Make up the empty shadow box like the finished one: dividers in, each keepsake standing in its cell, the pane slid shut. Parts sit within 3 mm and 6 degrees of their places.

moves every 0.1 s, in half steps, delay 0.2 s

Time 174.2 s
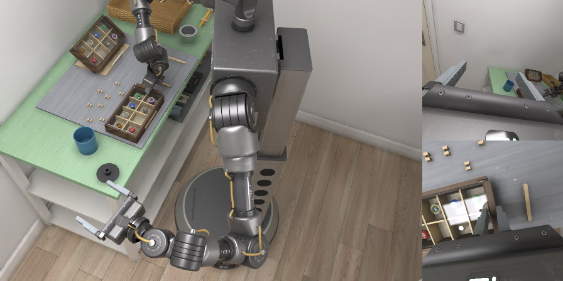C557 R446836538473595513539499592019e441740578 L432750366416507554554493584110e537781347

R499500498e497496497
Re498496501
hold
hold
hold
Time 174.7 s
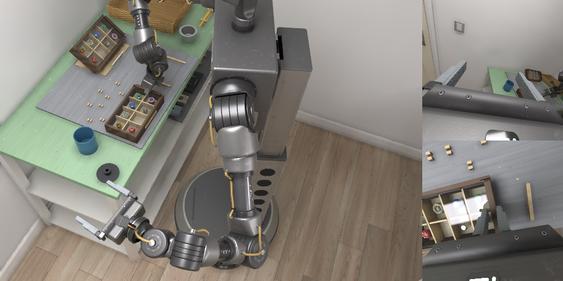C557 R445836537473595512539499592018e439738575 L432750366416507554554493584110e537781347

hold
R501488502
R505472505
R510448507e487452496
R518430511e481424480
R534428518500500500500e480420476
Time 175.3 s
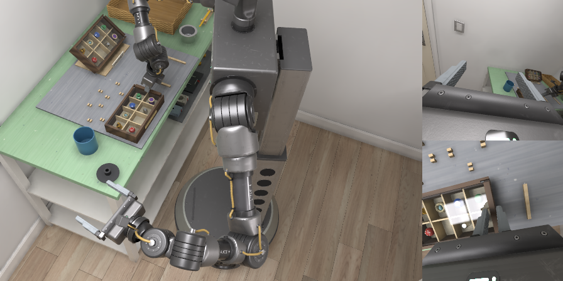C557 R446832538473596512539499592018e439736575 L432750366416507554554493584110e537781347

R545436523500500500532e483424464
R542452522e488442463
R529468516e490460468
R516486511
hold
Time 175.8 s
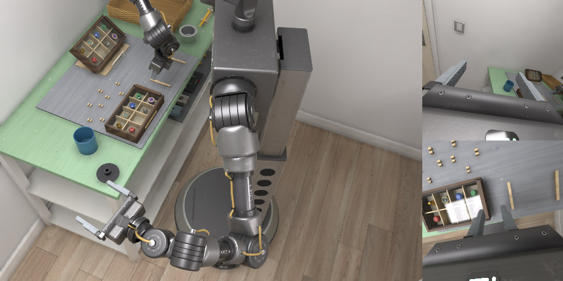C557 R455816543473595512539500592042e435717568 L432750365416507554554493584110e537781347

R500500500
hold
hold
hold
hold
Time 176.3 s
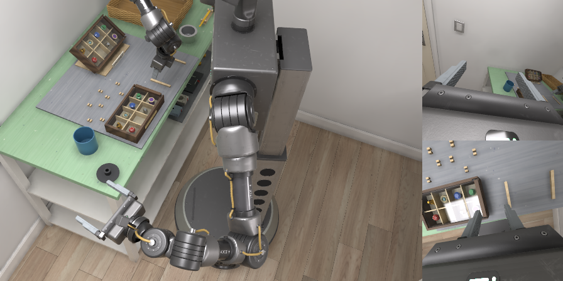C557 R456815544473595512539499592050e434715566 L432750366416507554554493584110e537781346

hold
hold
hold
hold
hold
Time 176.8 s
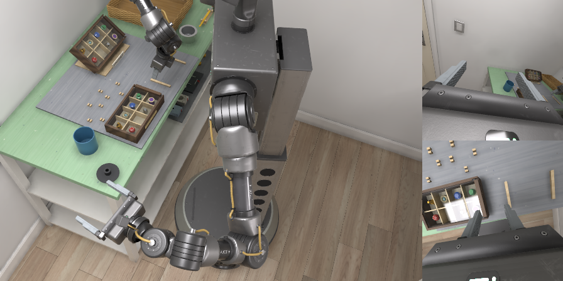C557 R456815544473595512539499592050e434715566 L432750366416507554554493584110e537781346

hold
hold
hold
hold
hold
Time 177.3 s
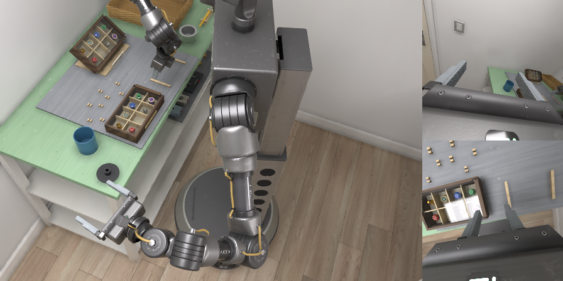C557 R456815544473595512539499592050e434715566 L432750366416507554554493584110e537782346

done
